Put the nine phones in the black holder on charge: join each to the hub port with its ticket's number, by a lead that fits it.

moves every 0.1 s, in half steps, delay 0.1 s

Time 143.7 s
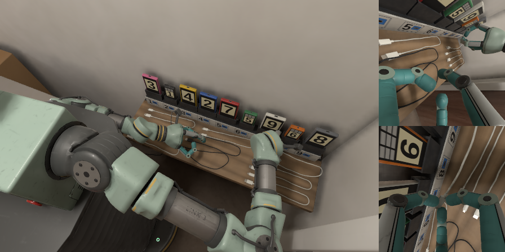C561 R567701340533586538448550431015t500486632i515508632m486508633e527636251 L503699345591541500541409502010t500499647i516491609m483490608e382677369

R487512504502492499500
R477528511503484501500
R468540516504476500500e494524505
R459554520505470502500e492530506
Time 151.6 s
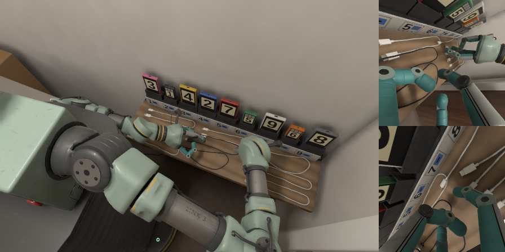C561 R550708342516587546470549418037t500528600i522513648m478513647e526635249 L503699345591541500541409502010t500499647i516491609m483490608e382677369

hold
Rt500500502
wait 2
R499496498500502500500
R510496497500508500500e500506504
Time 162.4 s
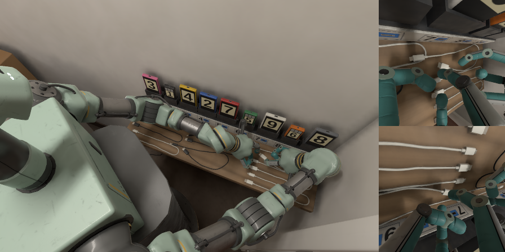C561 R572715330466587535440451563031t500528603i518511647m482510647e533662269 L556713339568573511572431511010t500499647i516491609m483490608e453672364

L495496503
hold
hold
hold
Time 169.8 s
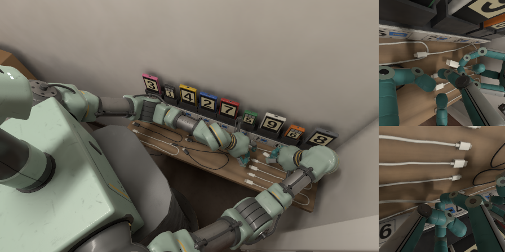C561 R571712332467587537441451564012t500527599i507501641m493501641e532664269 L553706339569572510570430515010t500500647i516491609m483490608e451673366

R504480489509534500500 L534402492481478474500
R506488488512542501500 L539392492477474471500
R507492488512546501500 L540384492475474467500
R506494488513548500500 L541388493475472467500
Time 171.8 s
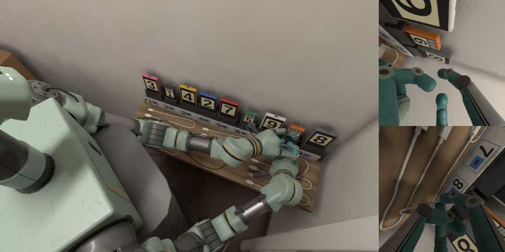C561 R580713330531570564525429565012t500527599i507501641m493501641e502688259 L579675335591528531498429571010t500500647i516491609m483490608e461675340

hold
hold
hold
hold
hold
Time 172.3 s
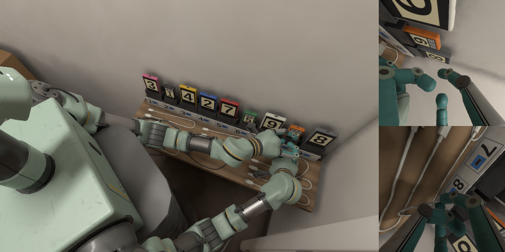C561 R581713330531570564525429566012t500527599i507501641m493501641e502688260 L579675335591528531498429570010t500500647i516491609m483490608e461675340

R498498501
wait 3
R499504503503500501500 L495502503496500497500
R501512506505500502500 L492508506491498495500
R503518510508500503500 L486522511485498492500
R504518513510500502500 L481532516477496489500
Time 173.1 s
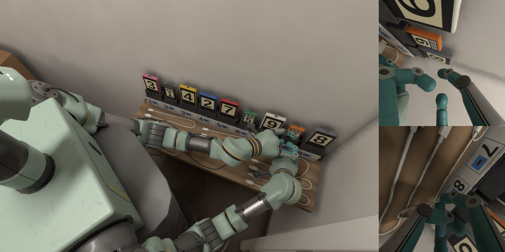C561 R581715331531569566526428564012t500527599i507501641m493501641e502688260 L578676336591527530496432573010t500500647i516491609m483490608e459676340

R503514512 L475546521471496485500
R501506511 L470554526464494482500
R499500507 L468558526464494480500
L468558526462494481500
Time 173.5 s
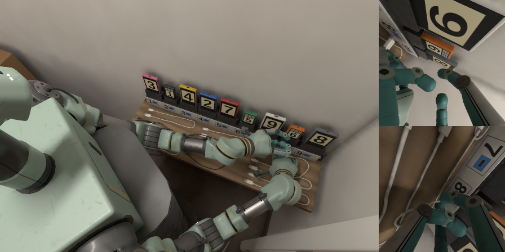C561 R582717333530567568526426562012t500527599i507501641m493501641e503688260 L575685339593524528488447584010t500500647i516491609m483490608e452682340

L470556526464496482500
L475550521467496483500
L479538517476496487500
L484526512482498491500
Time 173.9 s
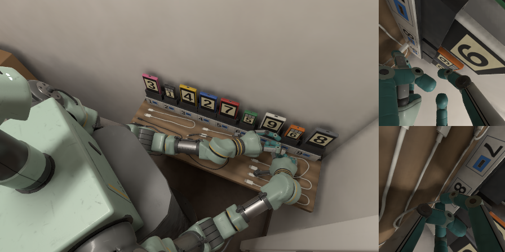C561 R582717333530567568526426562012t500527599i507501641m493501641e503688260 L571693343594520527482465592010t500500647i516491609m483490608e446686339

hold
hold
L496500502
hold
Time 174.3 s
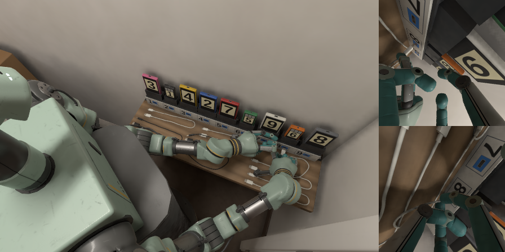C561 R582717333530567568526426562012t500527599i507501641m493501641e503688260 L570695344595519526481469593010t500500647i516491609m483490608e444687338

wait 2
R498496501
L497496499
R499494503
R500494504
R501494506
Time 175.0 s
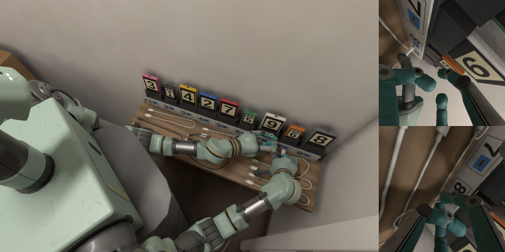C561 R582717333530567568526426562012t500527599i507501641m493501641e503688260 L570696344595519526481469593010t500500647i516491609m483490608e444687338

R500494509
R502494513
R502494514
R503494516
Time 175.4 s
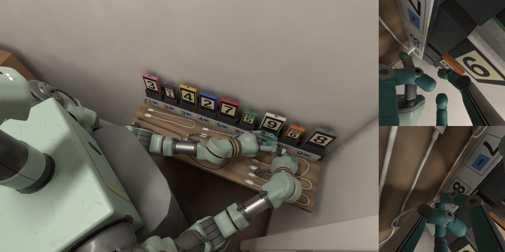C561 R583717335530567568526426562012t500527599i507500640m493500640e504687261 L570696343595519526481469593010t500500647i516491609m483490608e444687338

R504494518
R506494522
R507494523
R509492527t500501501i491504498m508504498
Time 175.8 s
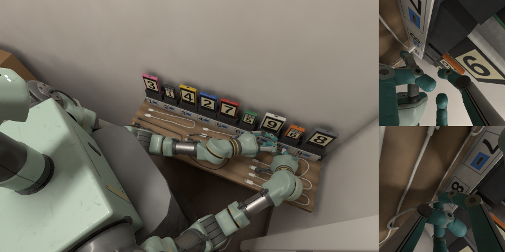C561 R583716336530567567526426562013t500527599i508496639m493496638e505686263 L570695343595519526481469593010t500500647i516491609m483490608e444687338

R509492527t500501502
R508490530t500501502i492507499m508506499
R507490528i493509500
R504490527t500499498i493506499m509506498
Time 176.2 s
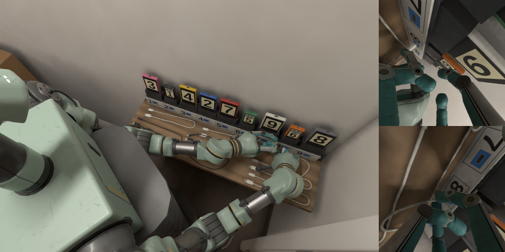C561 R585717338530568567527427563017t500528601i508491637m492493637e506685264 L570695343595519526481469593010t500500647i516491609m483490608e444687338

R502490523
R499492516
R495494507
R490496498
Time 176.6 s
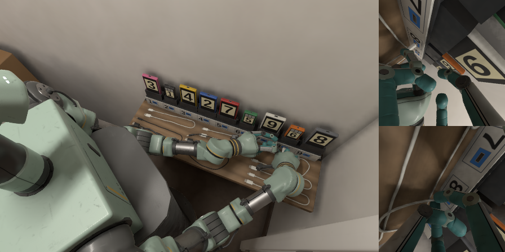C561 R585717338530568567527427563019t500527599i508489636m493491636e506685264 L570695343595519526481469593010t500500647i516491609m483490608e444687339

R489496492
R489498492t500501501i493506499m508506499
R490496494t500501502i492504498m508503497
Rt500501502i492502497m508501496
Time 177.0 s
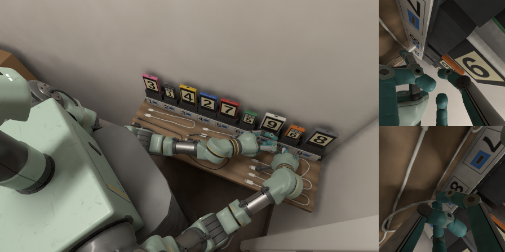C561 R584717337530567567526426562014t500528600i508494638m493496638e505686263 L570696344595519526481469593010t500500647i516491609m483490608e444687339

hold
R497498499t500499498i491502496m509500495
Rm509501496
hold
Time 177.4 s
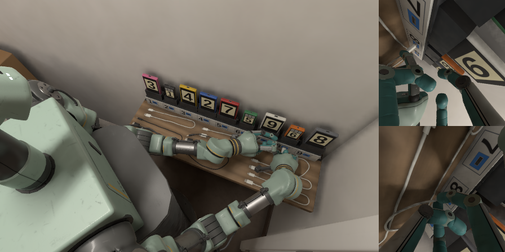C561 R583717337530567568526426562014t500528600i507495638m493497639e504687262 L570696344595519526481469593010t500500647i516491609m483490608e444687338

hold
R498496501
R499496503
R502494508
R502492513
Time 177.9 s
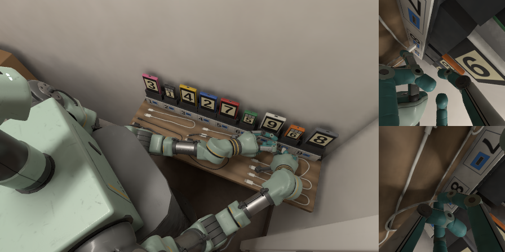C561 R583717336530567568526426562013t500527599i507496639m493497639e505686262 L570696343595519526481469593010t500500647i516491609m483490608e444687338

R504492518
R506490522
R505490524
R507490528t500500499i492505498
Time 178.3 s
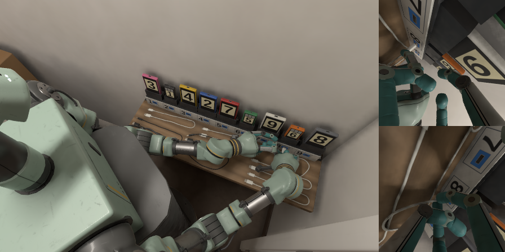C561 R584716337530568567527426562015t500527599i507492637m493494637e506685263 L570695343595519526481469593010t500500647i516491609m483490608e444687338

R506490530m508505498
R507488532i493508500m506506500
R507486532t500500501i493507500m507505499
R506486530
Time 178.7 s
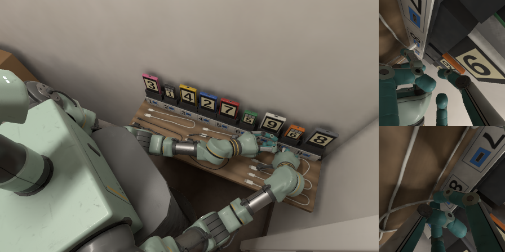C561 R585716339530568567527427563020t500527598i507487634m492489635e507684265 L570695343595519526481469593010t500500647i516491609m483490608e444687338

R502488523t500501502
R499492516e499496512
R495494507
R490496498
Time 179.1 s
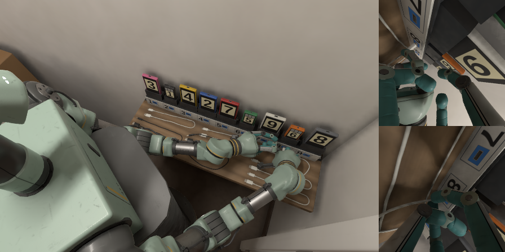C561 R585716339530568567527427563024t500528600i507485633m492487634e507684266 L570695343595519526481469593010t500500647i516491609m483490608e444687339

R489498490
R487498486
R489498487t500499499i494506500
R490498489i493503498m509502497
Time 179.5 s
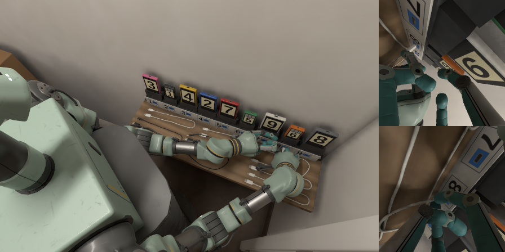C561 R584716338530567567526426562016t500528600i507492637m492494637e505686264 L570696344595519526481469593010t500500647i516491609m483490608e444687339

Ri493502497m509499495
Rm509499495
Rt500501501i492502496m509499495
Rt500501502i492502497m508500496
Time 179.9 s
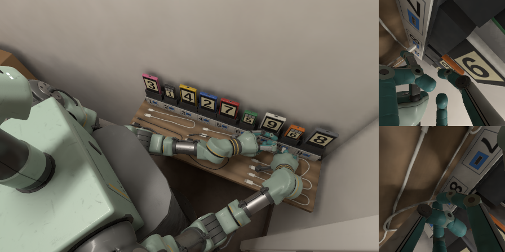C561 R584716337530567568526426562013t500527599i507495638m492496638e504686263 L570696344595519526481469593010t500500647i516491609m483490608e444687338

hold
hold
hold
R499494503
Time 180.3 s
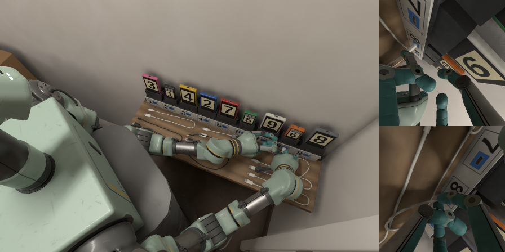C561 R583717337530567568526426562013t500528601i507496639m492497639e504686263 L570696344595519526481469593010t500500647i516491609m483490608e444687338

R501494506
R503492510
R503492516
R505492520
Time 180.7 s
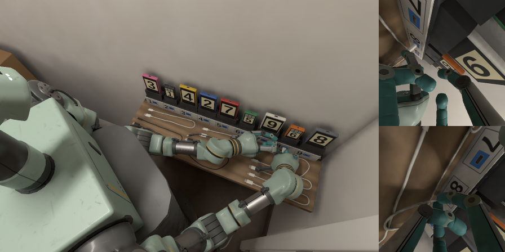C561 R584716337530567567526426562014t500528601i507494638m492496638e505686263 L570695343595519526481469593010t500500647i516491609m483490608e444687338

R504492522
R505490524m508502497
R505490529t500500501i494505499m506504499
R506490530i495506500m506506500
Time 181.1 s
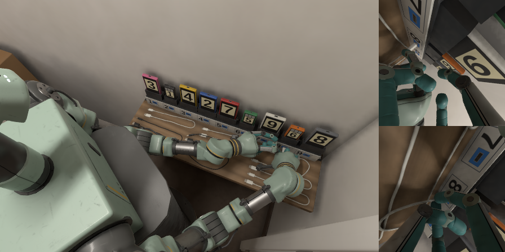C561 R585716338530568567527427562018t500528601i507490636m492492636e506685265 L570695343595519526481469593010t500500647i516491609m483490608e444687338

R508490534t500499498i495507501m505507501
R508490536i494507500m505505500
R507490537
R507490537
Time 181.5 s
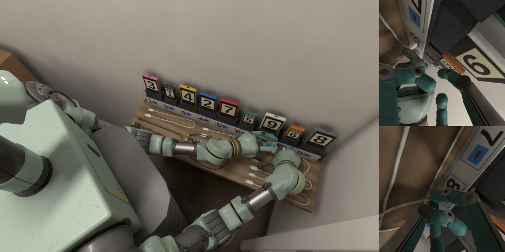C561 R586715340530568566527427563024t500527599i508484632m493486633e508684266 L570695343595519526481469593010t500500647i516491609m483490608e444687338

R503492530
R501492524
R496494515
R495496507
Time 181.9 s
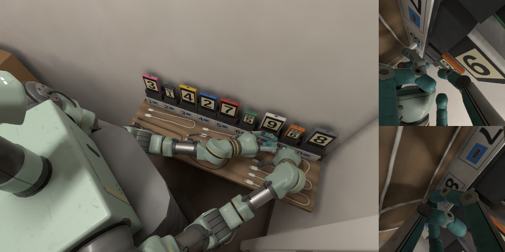C561 R586715340530568566527427563026t500527599i508483631m492485632e508683267 L570695343595519526481469593010t500500647i516491609m483490608e444686339

R491498500
R488498493
R486500489
R486498485t500500498m505504500
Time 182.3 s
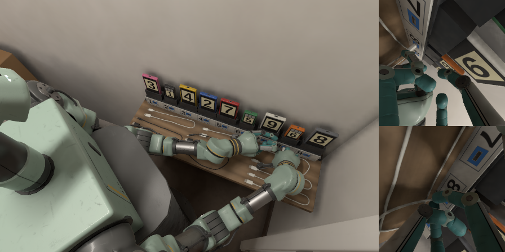C561 R585716339530568567526426562018t500527599i507489635m492491636e506685264 L570696344595519526481469593010t500500647i516491609m483490608e444687339

R487498486t500500499i493504498m506501498
R489498487m506498496
Rt500500501
Ri493501496
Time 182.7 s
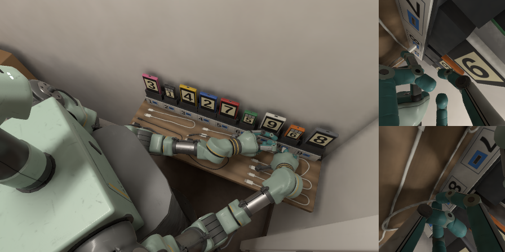C561 R584716337530567568526426562015t500527599i507494637m492494637e505686262 L570696344595519526481469593010t500500647i516491609m483490608e444687338

Rt500501502i493501497m507499497
hold
hold
hold
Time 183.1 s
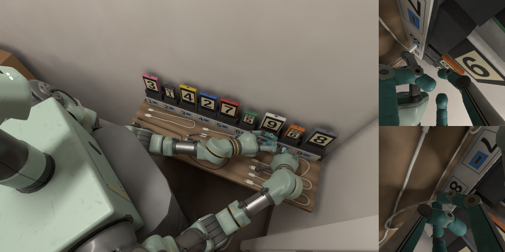C561 R583716337530567568526426562014t500528601i506496638m493495638e505686262 L570696344595519526481469593010t500500647i516491609m483490608e444687338

Rt500499498i489505500m511505500
hold
Ri489505500m511505500
Ri489505500m511505500
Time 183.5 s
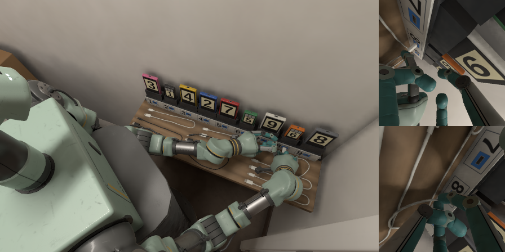C561 R583716335530567567526426562011t500527599i506498642m493497642e504687262 L570695343595519526481469593010t500500647i516491609m483490608e444687338

Ri489505499m511505499
Rt500500501i487504497m511505499
hold
hold
hold
